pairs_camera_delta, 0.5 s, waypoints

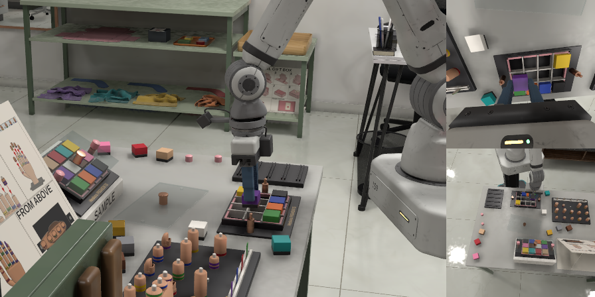R 55 84 1465, 6 95 31, 22 -31 92, 30. Camera 606, 3 -95 -32

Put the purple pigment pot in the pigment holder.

position x=+7 y=+8 z=-7 rotation rx=-0.4 ry=-1.3 rz=-0.5 grip=-30
